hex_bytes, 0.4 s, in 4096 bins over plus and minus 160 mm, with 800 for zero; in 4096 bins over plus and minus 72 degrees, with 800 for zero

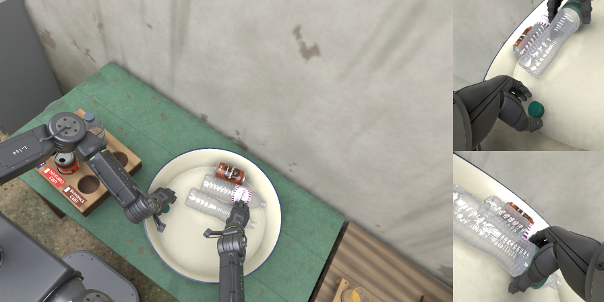R 216 1071 352, 4 96 29, 36 -28 89, 81, tips 12 -9 104, 17 87 105, 3 88 105, -10 88 103, -23 86 87. L -17 1087 375, 0 100 0, -60 0 -80, 45, tips 13 -10 105, 18 -68 105, 3 -68 105, -11 -69 102, -23 -70 92. Base. Camera 1119, 16 86 49, 98 -18 0

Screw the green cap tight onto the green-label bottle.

7FF7FA85D8008008000008008008008008008008008008008008008008008008007F88038598008008006FF800800800800800800800800800800800800800800800800800800
